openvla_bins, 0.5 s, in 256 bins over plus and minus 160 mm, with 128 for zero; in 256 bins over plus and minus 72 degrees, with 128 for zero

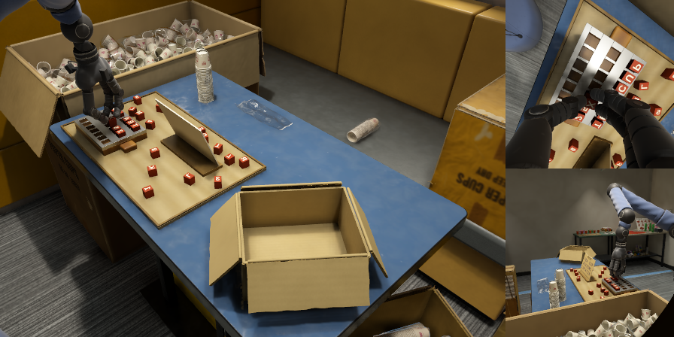R -424 -157 1255, 7 75 66, 40 -62 67, 9, tips 0 -17 176, 15 10 176, -15 20 178. Base. Camera 1492, 0 -78 -62

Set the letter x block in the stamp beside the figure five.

127 133 131 131 132 128 0 128 128 128 128 128 128 128 127 127 128 128 128
